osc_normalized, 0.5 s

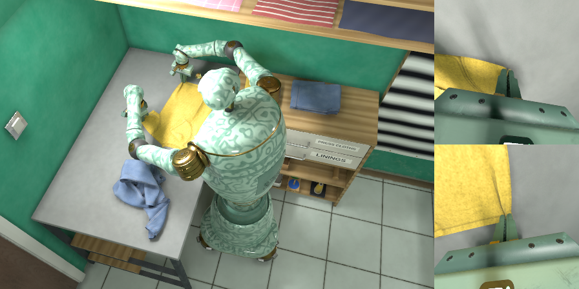R 640 -229 19, 5 2 -100, 93 36 5, 2. L 605 110 31, 5 -1 -100, 99 -15 5, 3. Base. Camera -455 635 1501, 38 -38 -84, -74 -68 -2

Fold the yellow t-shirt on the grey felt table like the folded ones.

[-0.079, -0.029, 0.117, 0.051, -0.138, -0.002, 0.96, -0.185, -0.064, 0.267, -0.013, -0.158, 0.274, 0.96, 0.000, 0.000, 0.000]
